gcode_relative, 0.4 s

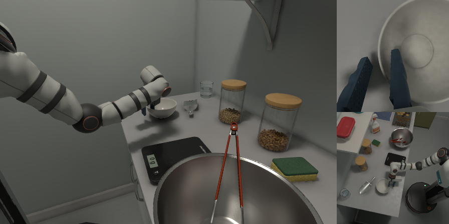R 532 -14 60, 23 50 -84, 97 0 26, 36. Camera 159 -681 390, 52 74 -42, 81 -59 -3

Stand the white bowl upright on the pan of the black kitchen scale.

G91 G1 X-6.9 Y1.1 Z-5.9
